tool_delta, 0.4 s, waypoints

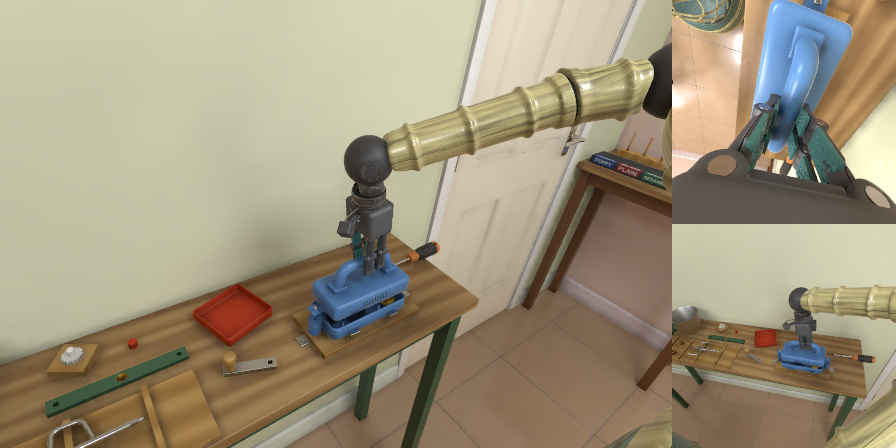R 103 496 654, 12 99 8, -56 0 83, 21. Base. Camera 1514, 4 53 84, 100 -7 0

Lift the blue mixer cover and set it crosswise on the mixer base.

R501498489505500533479 B500500500
